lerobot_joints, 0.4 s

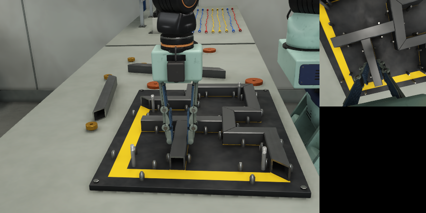R joints -50 43 2 83 -2 54 -37, 387 450 902, 0 0 -100, -100 0 0, 29. Torso joints 348. Base. Camera 328 1170 1251, 13 -92 -37, -99 -12 -5
{"j1.pos": -50.1, "j2.pos": 43.3, "j3.pos": 2.1, "j4.pos": 82.9, "j5.pos": -1.5, "j6.pos": 53.9, "j7.pos": -37.2, "grip.pos": 21, "t1.pos": 348.4, "forward.pos": 0.0, "left.pos": 0.0, "turn_left.pos": 0.0}

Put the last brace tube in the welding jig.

{"j1.pos": -50.1, "j2.pos": 43.4, "j3.pos": 2.1, "j4.pos": 82.9, "j5.pos": -1.5, "j6.pos": 53.9, "j7.pos": -37.2, "grip.pos": 32, "t1.pos": 348.5, "forward.pos": 0.0, "left.pos": -0.1, "turn_left.pos": 0.0}
